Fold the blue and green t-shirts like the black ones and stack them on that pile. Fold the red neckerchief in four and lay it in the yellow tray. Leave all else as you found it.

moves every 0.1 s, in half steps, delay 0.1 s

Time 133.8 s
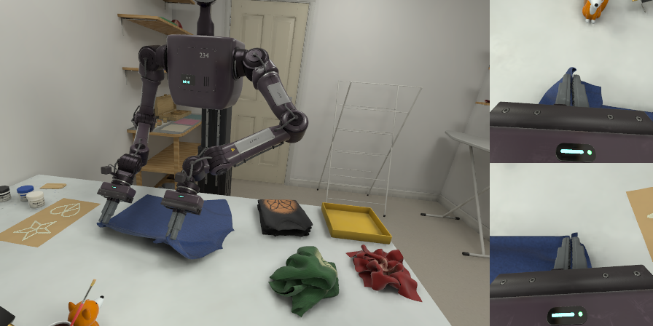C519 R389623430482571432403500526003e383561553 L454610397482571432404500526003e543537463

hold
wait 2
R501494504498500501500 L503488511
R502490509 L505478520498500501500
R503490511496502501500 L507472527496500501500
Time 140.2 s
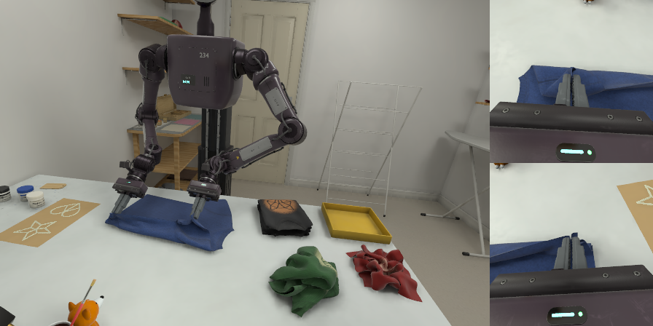C519 R393623444479559422404500527003e382558566 L464618436478557421404500527003e546546476

R503506511504500499500 L507526529
R502506509502500499500 L506522522
L505512514
hold
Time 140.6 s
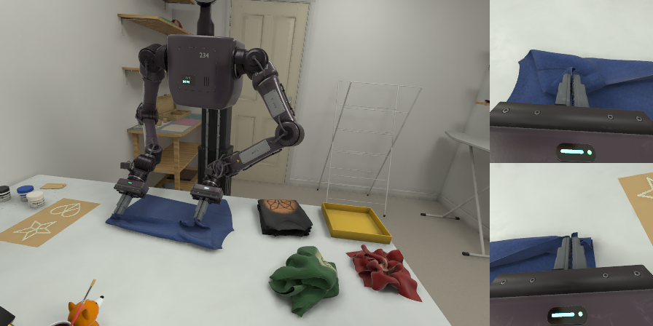C519 R393625446479561424404500526003e382557567 L465622440479557421404500526003e545548478

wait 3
R501498502500500500532 L501500502500500500532
hold
hold
L499498502
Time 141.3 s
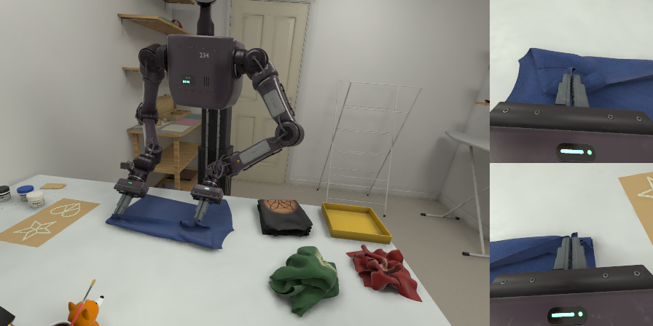C519 R393625446479561424403500526003e382557567 L465623440478557421404500526003e545548479

hold
hold
hold
hold
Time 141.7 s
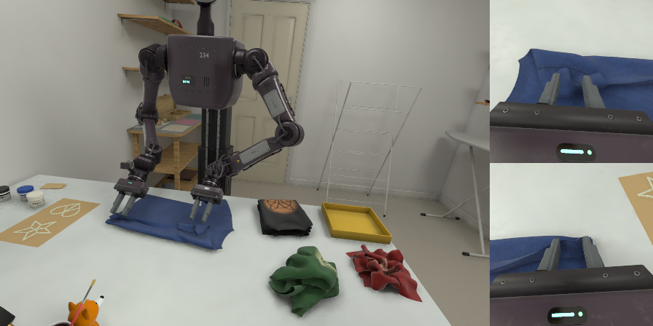C519 R393625446479561424404500526035e382557567 L465622440479557421404500526035e544548479

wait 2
R505494520502500499500 L506492524504500499500
R510488540507500498500 L514486547509500498500
R516482556509500498500 L518482563511500497500
R519478565513500497500 L520480570514500495500e523500531
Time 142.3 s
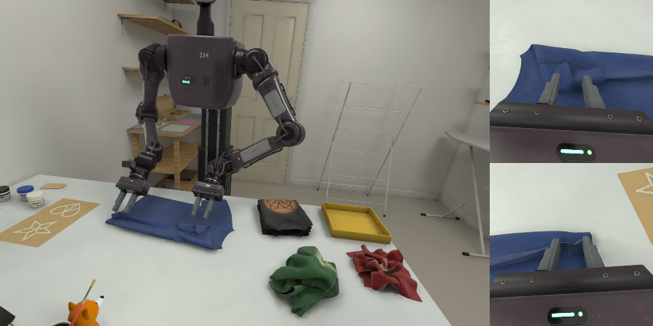C519 R395623452480564426404500526035e381555572 L467621447479561424404500527035e547547481

R520478572520500495500 L521480574522500494500e533498544
R519478574527500493500 L519482574529500491500e534492536
R517476573529500491500 L519482567531500492500
R517476567527500493500 L519484559529500491500
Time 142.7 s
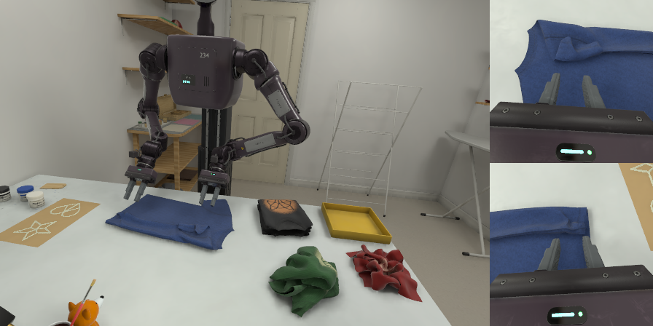C519 R399619466483575436403500526035e379550579 L471617461482573434404500527035e553546487

R515478558524500494500 L516486548525500492500
R515482545520500495500 L510490538521500493500
R507490527 L507494521511500497500
hold
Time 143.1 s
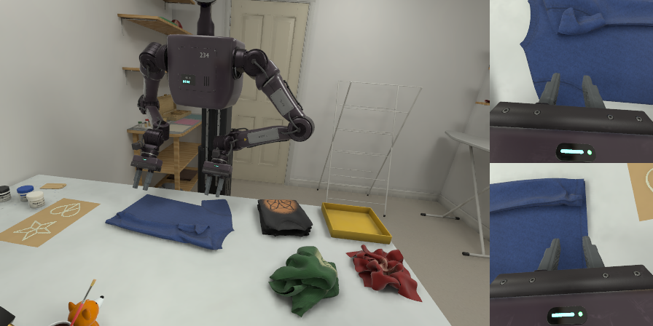C519 R402614478487586450403500526035e378546585 L474614472486586450404500527035e557544489

L499500502
hold
hold
hold
R501500502502496501495 L493500488504500499495
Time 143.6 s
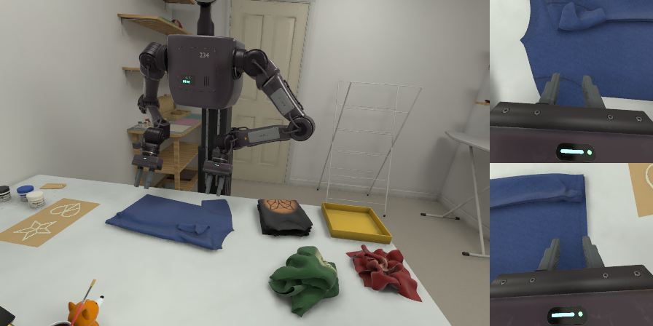C519 R402614479487586451403500526035e377546585 L475614473487586451404500527035e558543489

R501502504504492501500 L487502474509500498500
R500502506504488501500 L485502463511500497500
R500502506503486503500 L484502460511500497500
R500502506503488503500 L483502462511500497500e514506547
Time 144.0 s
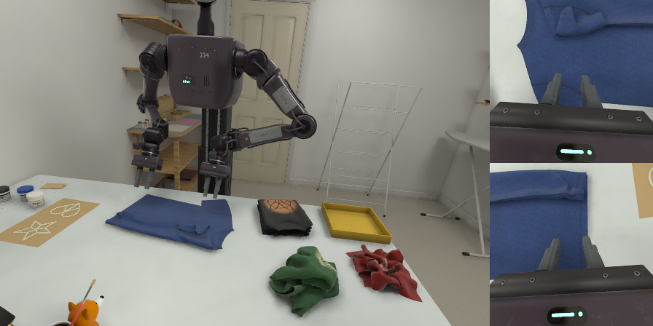C519 R402614480489587453402499520031e376545585 L472614467488589456404500527030e560541488

R500502506504488501500 L485502465511500497500e498524570
R502502509506488502500 L486504461513500497500e475544591
R502502509505486504500 L485508455513500497500e444560599
R500502506503484503500 L486508446514500495500e413566590
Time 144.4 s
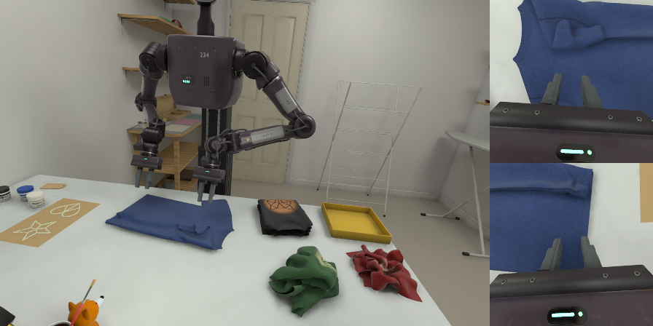C519 R403615481492589455401496510030e373543585 L468616457491593466404500526030e555550508

R500504508505482504500 L483510439516500496500e388564567
R500504508507480504500 L484510436518500495500e378554535
R500504508507478504500 L485512434518500495500e379542502
R502504509507478504500 L483512433518500495500
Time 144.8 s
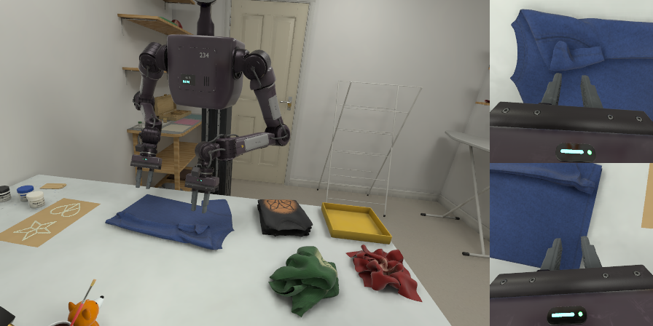C519 R402616483495590458400493497030e371542585 L465618445494597477404500526030e536560518

R503504511507478504500 L485514442516500496500
R503504511507478504500 L487518455514500495500
R503504513507478504500 L492524469511500497500
R503504511507476504500 L495530480509500498500
